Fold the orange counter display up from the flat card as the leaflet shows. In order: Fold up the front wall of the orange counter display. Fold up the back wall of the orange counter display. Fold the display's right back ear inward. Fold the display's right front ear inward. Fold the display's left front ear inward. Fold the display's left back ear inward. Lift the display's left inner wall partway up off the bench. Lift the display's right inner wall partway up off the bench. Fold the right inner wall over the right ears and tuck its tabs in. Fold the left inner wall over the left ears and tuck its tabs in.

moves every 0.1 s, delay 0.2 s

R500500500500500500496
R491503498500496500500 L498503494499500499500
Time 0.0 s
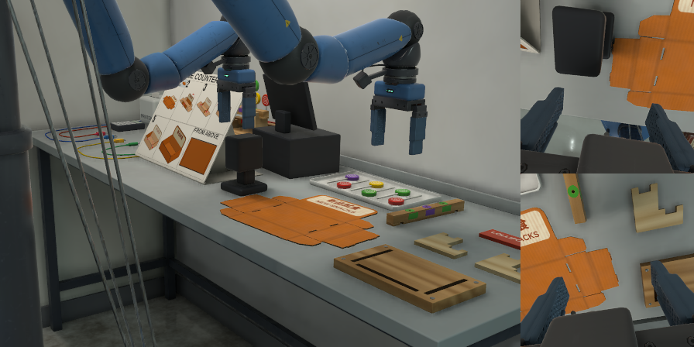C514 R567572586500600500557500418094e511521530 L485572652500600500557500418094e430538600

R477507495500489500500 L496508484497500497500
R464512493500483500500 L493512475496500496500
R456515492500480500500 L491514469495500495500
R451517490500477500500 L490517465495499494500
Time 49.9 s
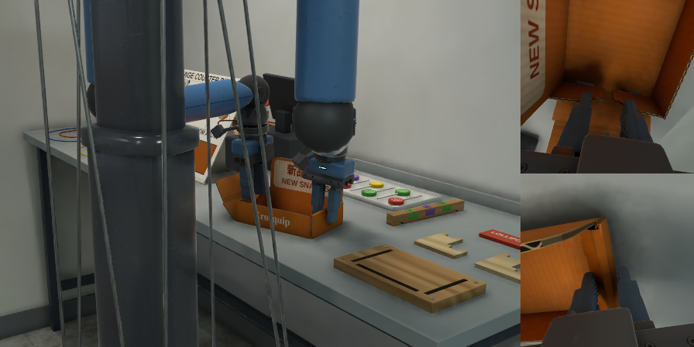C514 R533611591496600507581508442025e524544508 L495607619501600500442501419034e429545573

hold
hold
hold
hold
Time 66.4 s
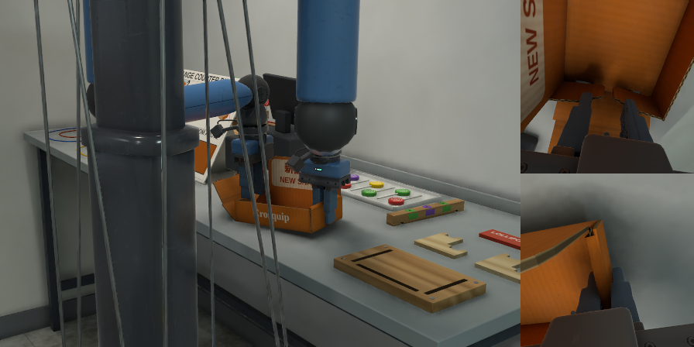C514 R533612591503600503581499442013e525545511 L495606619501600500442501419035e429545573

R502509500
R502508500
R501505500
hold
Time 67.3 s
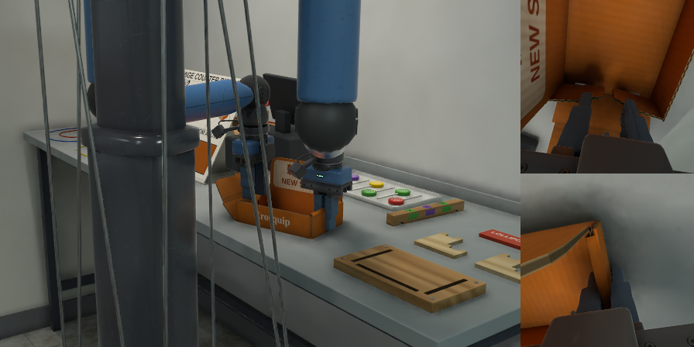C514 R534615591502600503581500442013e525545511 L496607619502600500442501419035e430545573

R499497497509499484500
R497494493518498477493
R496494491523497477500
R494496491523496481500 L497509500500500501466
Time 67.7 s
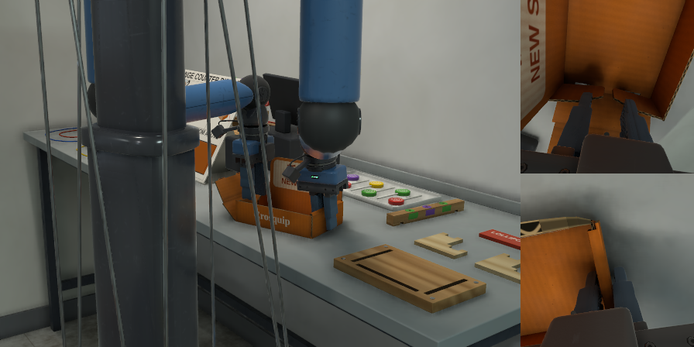C514 R534614590520597512581490442015e528543502 L496607619501600500442501419034e429545573

R495498494516496490500 L498499500
R497499499507497499495 L501489499
R499499501503498501504 L517483491498499499500
L534483482497499496500
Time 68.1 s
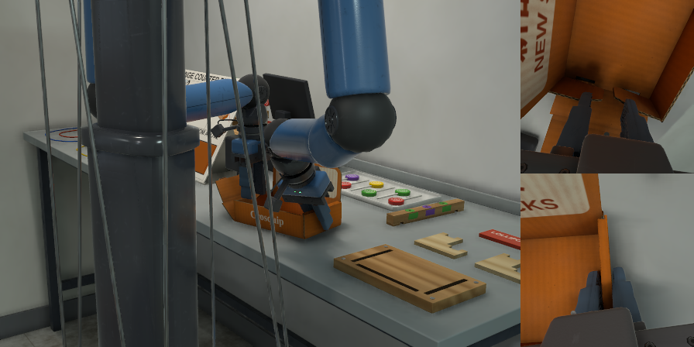C514 R532612587538584539580491441015e536540492 L495605618501600500441500419036e429545573

L546491478497500497500
L552497477496500498500
L554499478496500499500
L554501479497500500500
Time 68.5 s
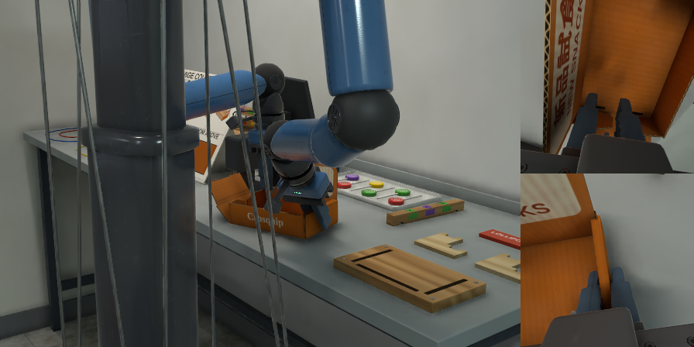C514 R532612587537583541581493442013e536540491 L511600611505600496442500419009e439545579

L548504478498500500500
L538507478
L522509486
L507509496
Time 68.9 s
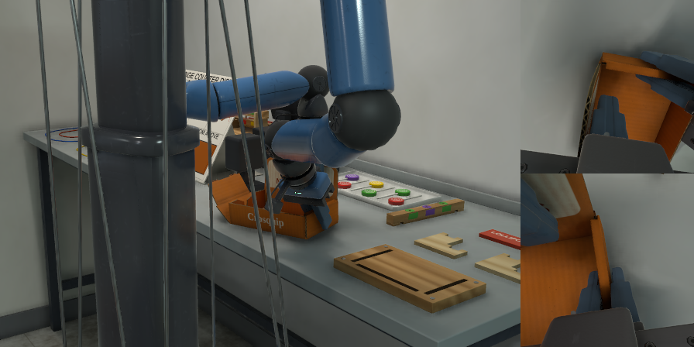C514 R532612588536584541581493442013e536540491 L533601601504600492442496419000e456542582

L500511500
L499513501
L498512501
L498515501500500500500
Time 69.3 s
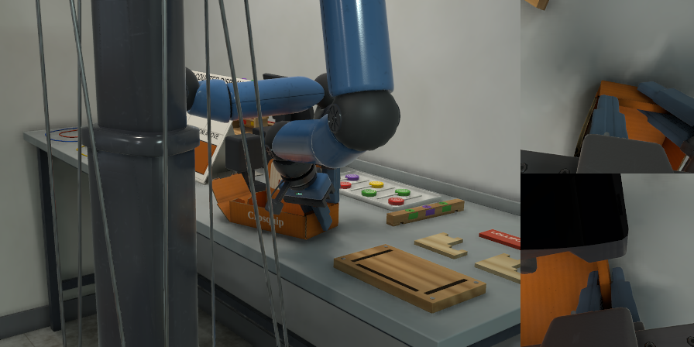C514 R532612587536584541581494441014e536540491 L538604598505600492442497419000e457542583

hold
L498514500
hold
hold
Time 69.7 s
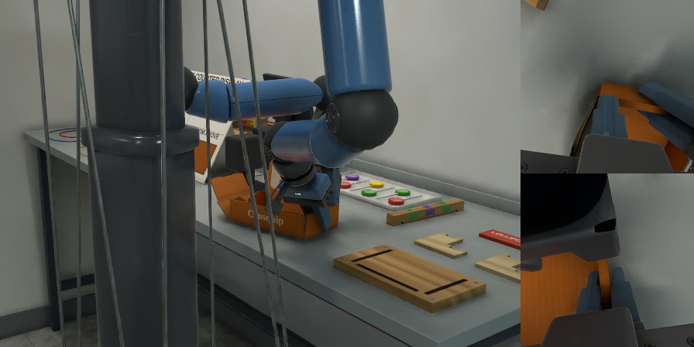C514 R532612587537583541581493441014e536540491 L537605598506599492441497419000e457542583

L497503500
R499499501499499499522 L495492499
R500501500501499497500 L486479502
R499504499503499496500 L474471507
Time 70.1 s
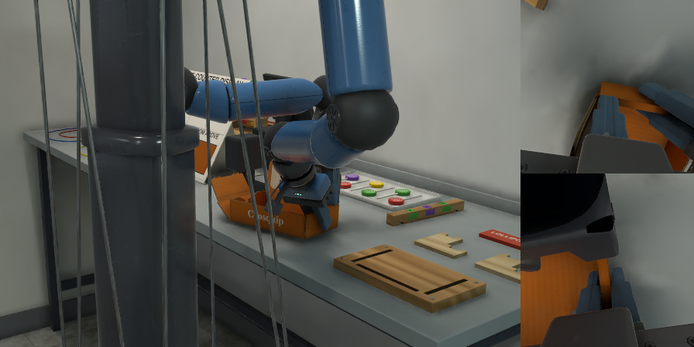C514 R532612587537583541581493441014e537540491 L537604598505600492442497419000e456542582

R499503499502499498500 L461477512501496499500
R499502499501499500500 L452487517501491497538
R499500500501500501500 L446491520500484497500
R499497500500500502500 L444492522499477498500
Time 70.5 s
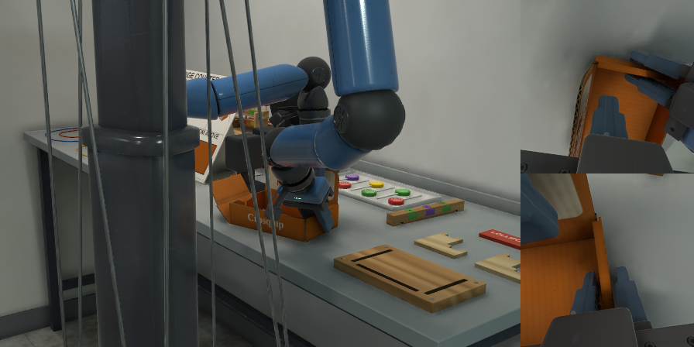C514 R532613587539581545581494442035e538539491 L524594602507600493445498416000e442545579

R498486498495500505500 L445493522498469499500
R497474496490499508464 L446494522496464499500
R498472497483494510500 L451495519495464499500
R499476499477487511500 L457496516495465499500
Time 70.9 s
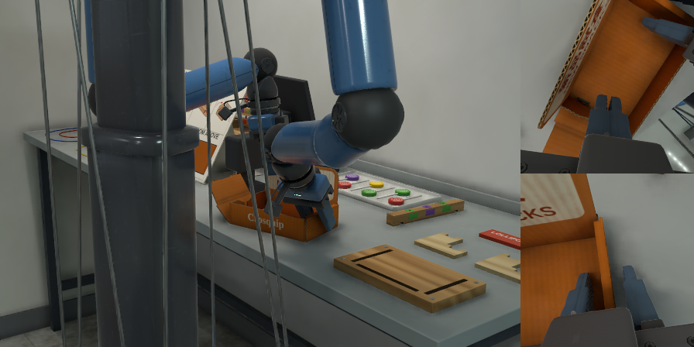C514 R531609587534585541582496442036e536539489 L500591612513599494482497402018e425544570

R499484501477478508500 L460498517494464499500
R500492501479470504500 L462500518493462499500
R500497501482464501500 L460506521492460499500
R500499501485460499500 L459514524491459499500
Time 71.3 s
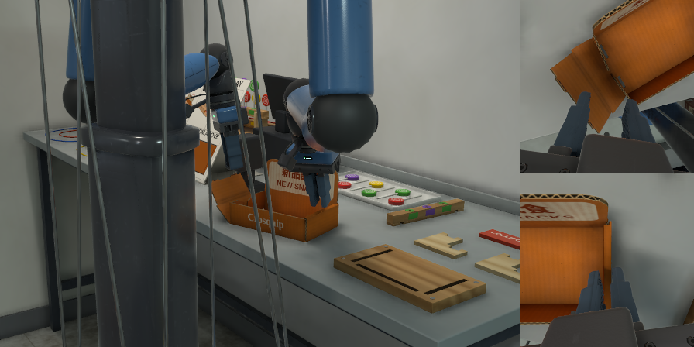C514 R530600586514597518594492467000e527542498 L481589619519598494536487407038e422543559

R500500500488459499500 L467524519492468499500
R500501500490460500500 L478531513494481498500
R499503500491462500500 L488539507497491498500
R499504501492464501500 L495544504498497499500
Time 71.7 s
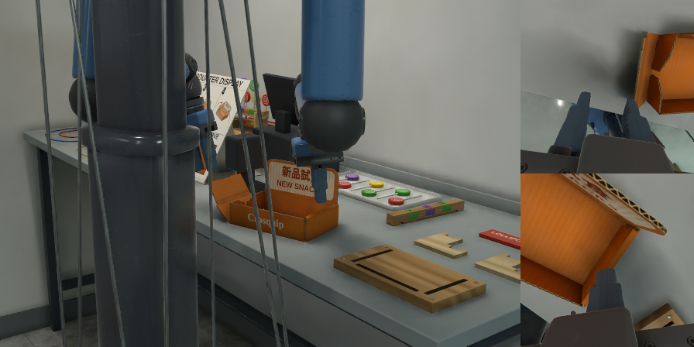C514 R530599586508600503595491529000e526544505 L466597628525597493576476440038e428543556

R500505501494467501500 L498531501499500499500
R500505501495470501500 L499511500
R500506500497481501500
R500509499499493501500
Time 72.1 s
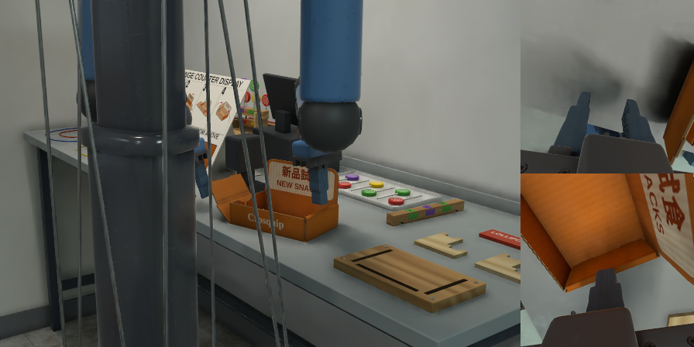C514 R530601587508600496567498574000e526544509 L464612630528596491578472444038e429543558

R500510499
R500511500 L500500500
R500511500
R501513499
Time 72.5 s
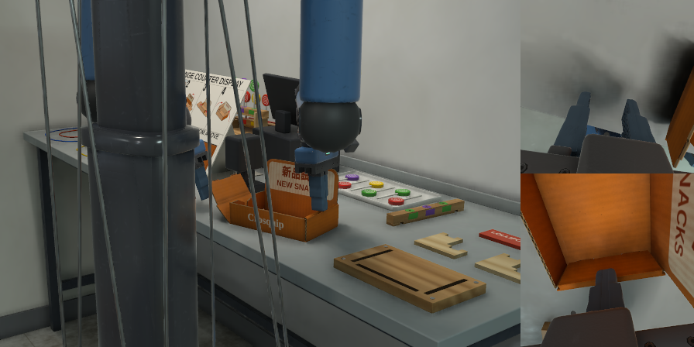C514 R530604587507600495558500581000e526544510 L464612629528596491578472444038e429543558

R501514499
hold
hold
L508496499500500497500
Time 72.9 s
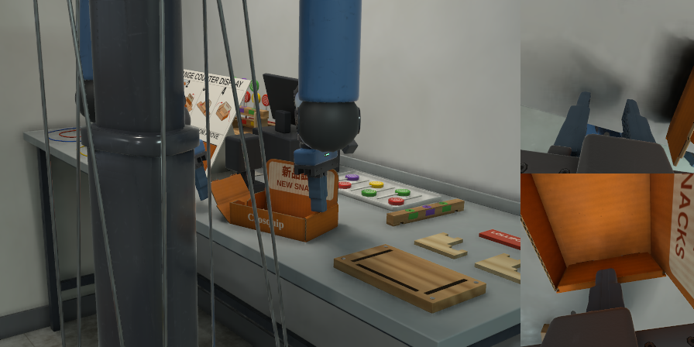C514 R530605587508600495558499581000e526544510 L463612629528596491578472444038e429543558

L516491495500500493500
L521486490499499491500
L523482487499497489500
L526483484499497487500
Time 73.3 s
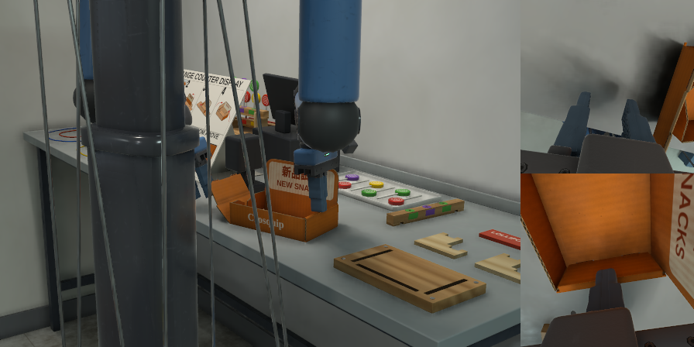C514 R530605587508600495558499581000e526545510 L469608626536593491576465445038e428543555

L528486482499497485500
L529492481498496484500
L529498481498495485500
L529503481503494488500
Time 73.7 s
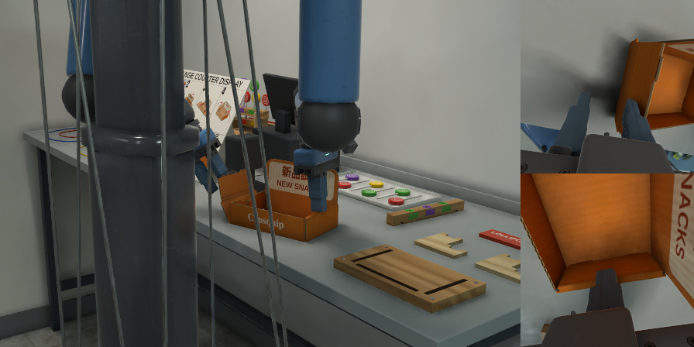C514 R530605587508600495558499581000e526545510 L481602618556583492569448449038e425540548

L526506483507493492495
L516508489511493496500
L506511495513493500491
L501512499514494506500
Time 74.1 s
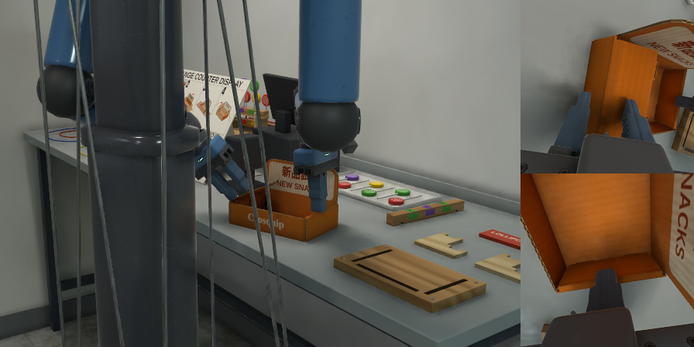C514 R530605587508600495558499581000e526545510 L490604611566574506567445451038e413536542

L500511501515497511497
L500509502515499514500
L500510502513500516500
L499511504512500516500
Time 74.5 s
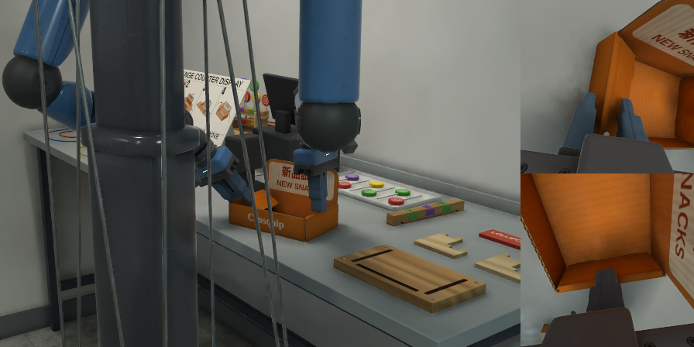C514 R530605587508600495558499581000e526545510 L490607610556579527576465445027e398534550

L498511505511500516482
L499509504510500515500
L500509503509499512500
L499509504506499509500
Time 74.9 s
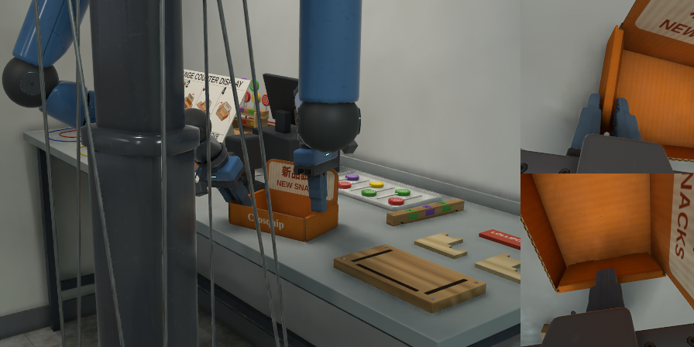C514 R530605587508600495558499581000e526544510 L490610610539583540580491441017e396536564

L498509505504499508500
L497510506505499509500
L496510507505498511500
L495510507504497510500
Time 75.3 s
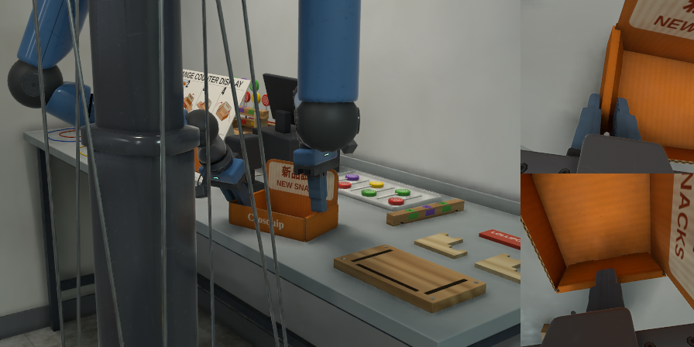C514 R530605587508600495558499581000e526544510 L490610610535582544579499439018e396537568

hold
hold
L498506505501497506512
L500504504500497504500
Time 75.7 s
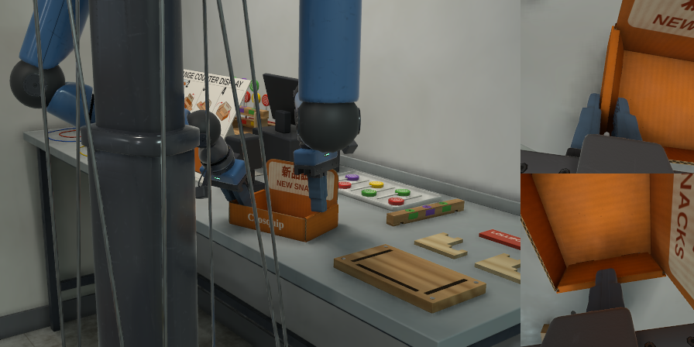C514 R530605587508600496558499581000e526545510 L490610610534583545579501439018e397537568

L501504504500498503500
L503506504500498503500
L504509504500498503500
L504508505500499502482
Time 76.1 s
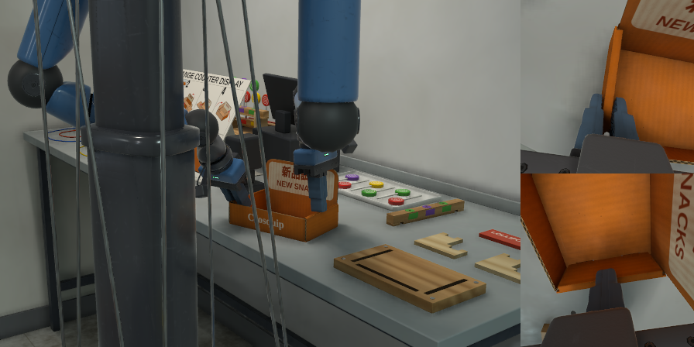C514 R530605587508600495558499581000e526545510 L490611610535583543580498440028e397537567

L502506505
L500504503
hold
L499501503
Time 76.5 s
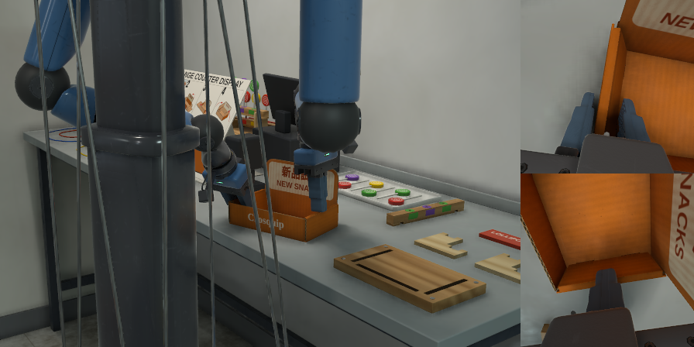C514 R530605587508600495558499581000e526545510 L491613611533584544581499441022e399538567

L500501503501500502500
L500501503503500504500
L499500504503500505500
L499500504503500505496
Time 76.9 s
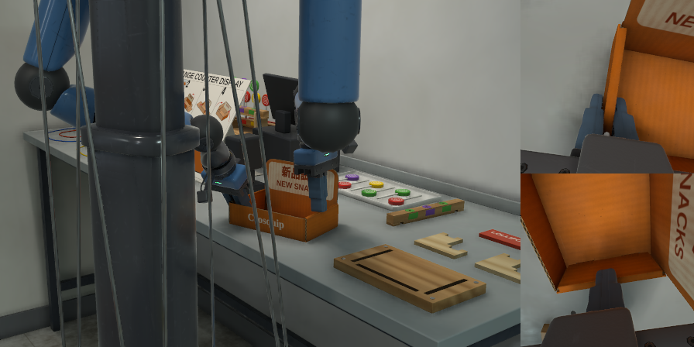C514 R530605587508600495558499581000e526545510 L490613612531584545581502441013e399538568

L499501504
hold
hold
hold
hold
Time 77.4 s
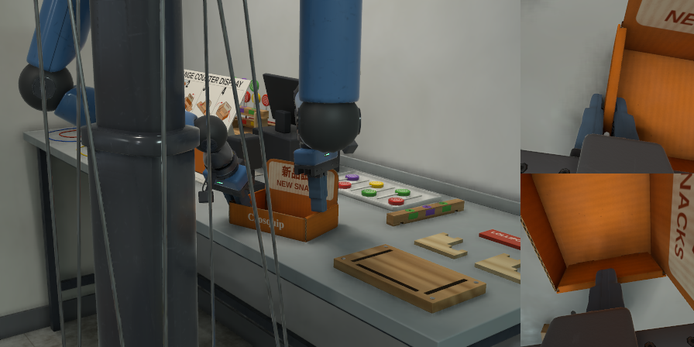C514 R530605587508600495558499581000e526545510 L490613612528584547580506441013e400538569

hold
R501504499
R499494501
R488487514501500502500
R475484529503501504500
R466490539504501506500
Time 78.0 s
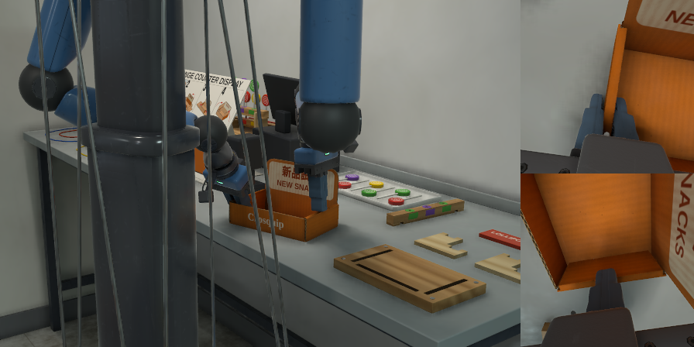C514 R529603588507600495558500581000e526545512 L490613613528584547580506441013e399538569

R463496545503500507500
R461499546502500508500
R461501544502500507500
R462505537502500505500
